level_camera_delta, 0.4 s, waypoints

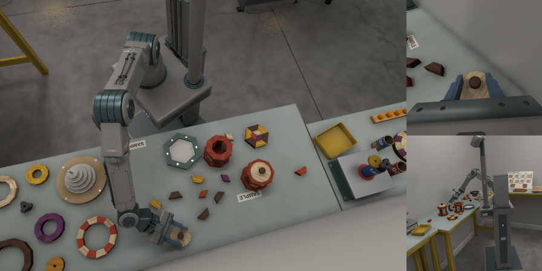R -11 1063 24, 77 57 -28, -34 -1 -94, 46. Base. Camera 1097, 6 93 37, 100 -6 0

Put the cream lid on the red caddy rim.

R500502500 B500500500
